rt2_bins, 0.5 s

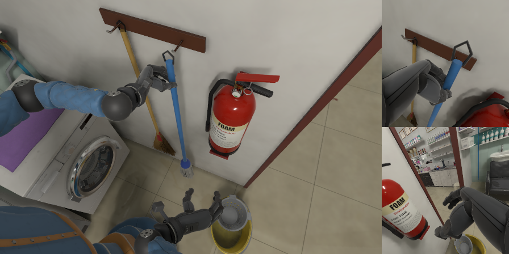R 502 -104 1229, 64 47 -61, 60 -80 0, 61, tips 16 8 123, 27 85 125, 6 86 125, -16 86 121. L 640 201 1382, 75 -27 -61, -35 -94 0, 14, tips 17 -33 123, 25 -63 125, 6 -64 124, -13 -55 120. Camera 401 -185 1944, 28 35 -89, 75 -66 -2

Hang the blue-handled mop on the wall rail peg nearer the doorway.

0 127 123 127 129 128 130 82 128 128 128 128 128 128 128 128 128 128 128 128 145 158 95 127 127 134 254 128 128 128 128 128 128 128 128 128 128 127 128
